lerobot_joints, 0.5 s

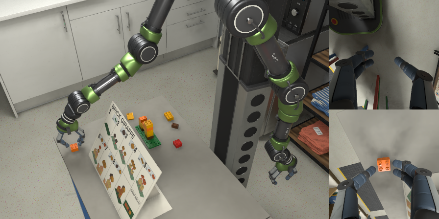R joints -10 23 46 -11 -30 -163, 627 -134 841, -1 0 -100, -100 -2 1, 37, tips 0 -27 145, 12 27 146, -12 27 146. L joints -7 -41 43 0 -43 0, -239 262 684, -2 0 -100, -99 13 2, 46, tips 0 32 145, 12 -31 147, -12 -31 147. Torso joints 814. Base. Camera 551 972 1985, -23 -70 -68, -95 33 -2
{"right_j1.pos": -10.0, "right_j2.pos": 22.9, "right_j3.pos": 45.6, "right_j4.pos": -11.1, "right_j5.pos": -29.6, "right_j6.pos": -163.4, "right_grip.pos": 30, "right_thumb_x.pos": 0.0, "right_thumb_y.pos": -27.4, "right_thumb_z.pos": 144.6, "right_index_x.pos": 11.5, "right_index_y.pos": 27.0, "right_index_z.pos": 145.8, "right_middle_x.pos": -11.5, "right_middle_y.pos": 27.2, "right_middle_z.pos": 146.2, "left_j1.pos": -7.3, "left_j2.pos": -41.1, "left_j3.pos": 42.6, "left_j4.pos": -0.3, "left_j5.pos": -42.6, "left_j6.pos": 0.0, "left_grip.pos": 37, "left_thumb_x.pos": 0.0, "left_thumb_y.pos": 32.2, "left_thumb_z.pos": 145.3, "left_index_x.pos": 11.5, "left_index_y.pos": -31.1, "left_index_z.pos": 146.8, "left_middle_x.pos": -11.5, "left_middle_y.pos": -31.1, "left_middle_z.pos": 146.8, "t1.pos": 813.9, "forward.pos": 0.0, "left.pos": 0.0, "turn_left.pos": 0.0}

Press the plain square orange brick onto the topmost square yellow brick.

{"right_j1.pos": -10.2, "right_j2.pos": 25.9, "right_j3.pos": 36.5, "right_j4.pos": -14.9, "right_j5.pos": -23.4, "right_j6.pos": -159.5, "right_grip.pos": 20, "right_thumb_x.pos": 0.0, "right_thumb_y.pos": -20.9, "right_thumb_z.pos": 145.4, "right_index_x.pos": 11.5, "right_index_y.pos": 20.6, "right_index_z.pos": 146.7, "right_middle_x.pos": -11.5, "right_middle_y.pos": 19.0, "right_middle_z.pos": 146.9, "left_j1.pos": -7.3, "left_j2.pos": -41.1, "left_j3.pos": 42.6, "left_j4.pos": -0.3, "left_j5.pos": -42.6, "left_j6.pos": 0.0, "left_grip.pos": 36, "left_thumb_x.pos": 0.0, "left_thumb_y.pos": 31.8, "left_thumb_z.pos": 145.3, "left_index_x.pos": 11.5, "left_index_y.pos": -31.0, "left_index_z.pos": 147.1, "left_middle_x.pos": -11.5, "left_middle_y.pos": -31.0, "left_middle_z.pos": 147.1, "t1.pos": 813.9, "forward.pos": 0.1, "left.pos": 0.0, "turn_left.pos": 0.0}
